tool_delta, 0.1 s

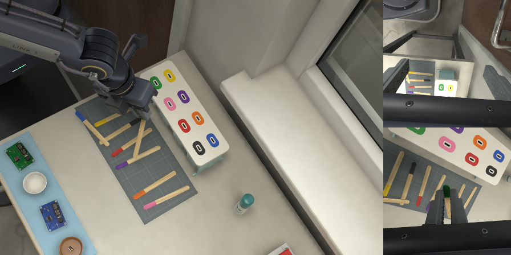R 19 1020 438, 37 92 -7, 84 -37 -41, 9. L -53 872 710, 0 100 0, 84 0 54, 110. Camera 1171, 11 92 37, 99 -12 0

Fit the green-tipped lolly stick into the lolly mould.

R539507479493528525491 L500500500500500500500
